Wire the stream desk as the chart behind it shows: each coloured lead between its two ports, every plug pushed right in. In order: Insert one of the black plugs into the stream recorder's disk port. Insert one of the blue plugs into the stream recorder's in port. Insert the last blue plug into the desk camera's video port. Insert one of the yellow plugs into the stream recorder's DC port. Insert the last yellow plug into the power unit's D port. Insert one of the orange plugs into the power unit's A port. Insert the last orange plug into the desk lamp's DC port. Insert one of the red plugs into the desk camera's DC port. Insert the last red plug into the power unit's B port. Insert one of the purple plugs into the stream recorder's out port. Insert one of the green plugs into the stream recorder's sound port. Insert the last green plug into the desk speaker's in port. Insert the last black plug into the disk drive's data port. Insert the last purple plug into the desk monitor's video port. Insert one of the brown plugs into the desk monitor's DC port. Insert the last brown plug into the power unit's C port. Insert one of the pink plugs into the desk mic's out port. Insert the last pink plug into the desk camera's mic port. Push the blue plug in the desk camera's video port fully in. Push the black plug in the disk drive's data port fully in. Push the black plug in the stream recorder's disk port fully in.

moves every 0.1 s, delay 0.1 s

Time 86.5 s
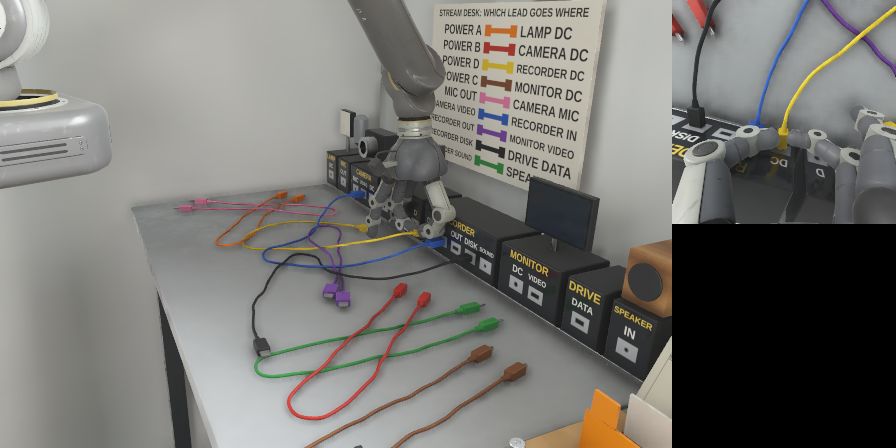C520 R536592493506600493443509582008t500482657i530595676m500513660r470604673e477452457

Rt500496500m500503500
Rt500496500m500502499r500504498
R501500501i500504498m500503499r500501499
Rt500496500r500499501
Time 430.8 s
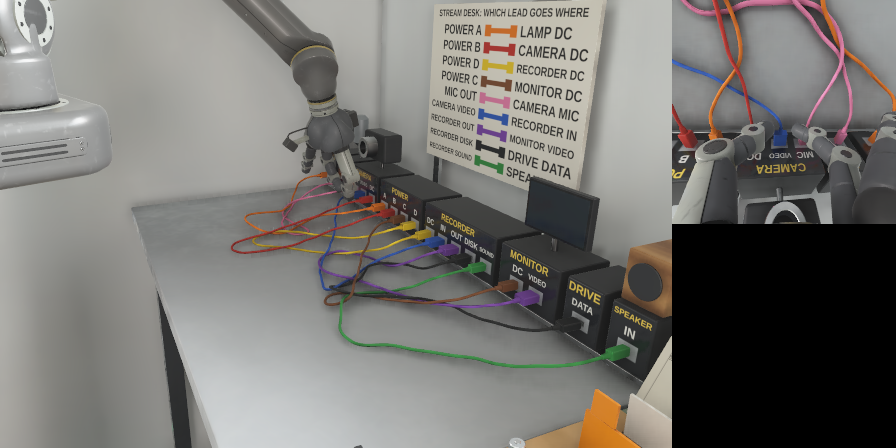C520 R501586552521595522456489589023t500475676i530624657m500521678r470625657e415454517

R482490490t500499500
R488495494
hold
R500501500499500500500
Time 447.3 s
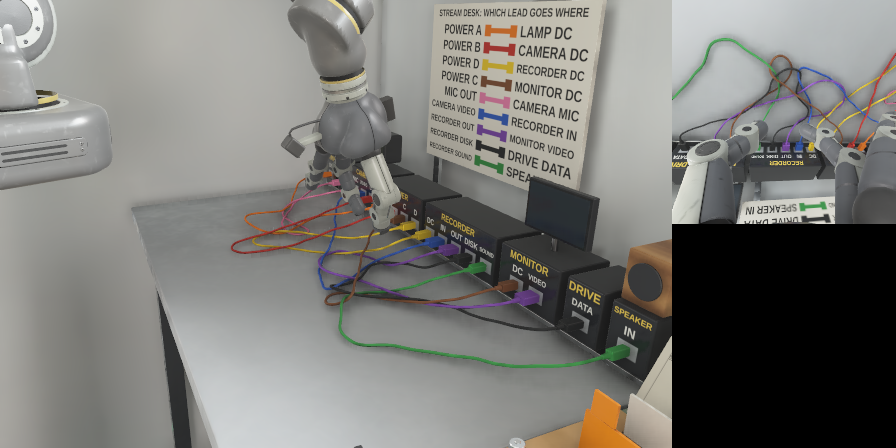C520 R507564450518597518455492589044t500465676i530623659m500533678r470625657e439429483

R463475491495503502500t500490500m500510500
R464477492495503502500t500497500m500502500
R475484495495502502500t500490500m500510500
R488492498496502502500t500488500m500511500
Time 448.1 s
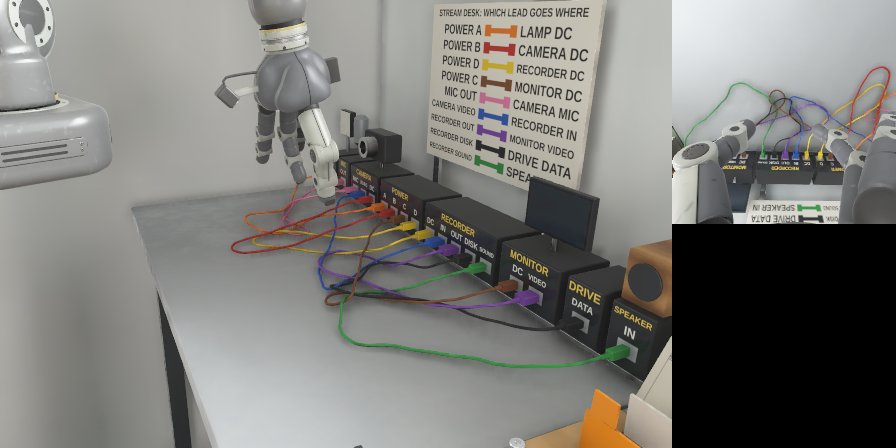C520 R491553446516598509460498591078t500448676i530623659m500549678r470625657e419420483

hold
hold
hold
hold
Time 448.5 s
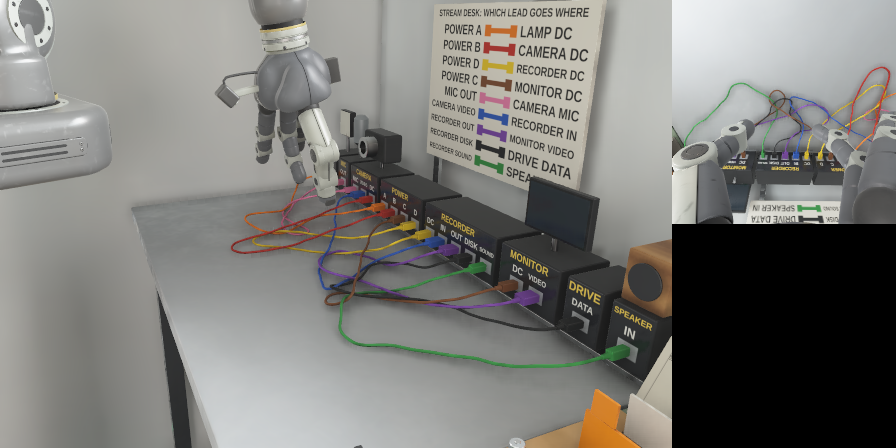C520 R491553446515598509460498591079t500448676i530623659m500550678r470625657e419420483

hold
hold
hold
hold
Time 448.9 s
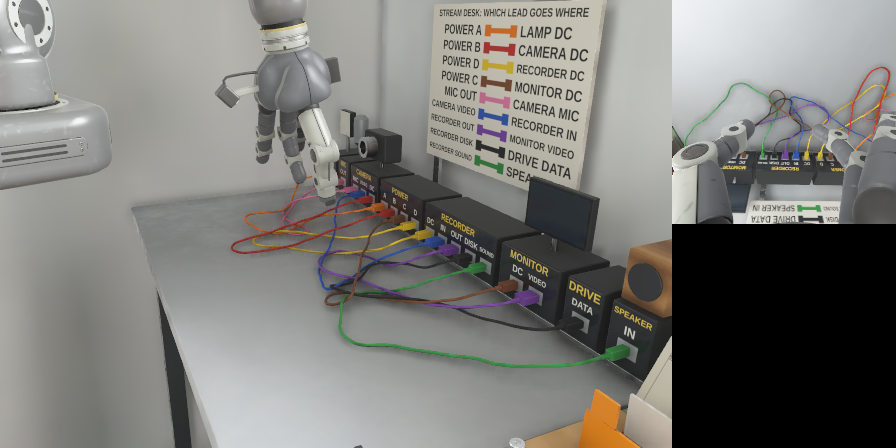C520 R491553446515598509460498591079t500448676i530623659m500550678r470625657e419420483

hold
hold
hold
hold
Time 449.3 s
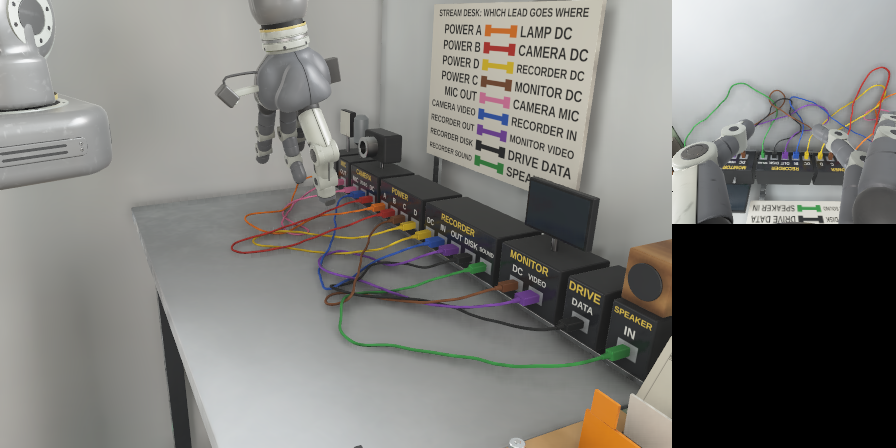C520 R491553446515598509460498591079t500448676i530623659m500550678r470625657e419420483

done
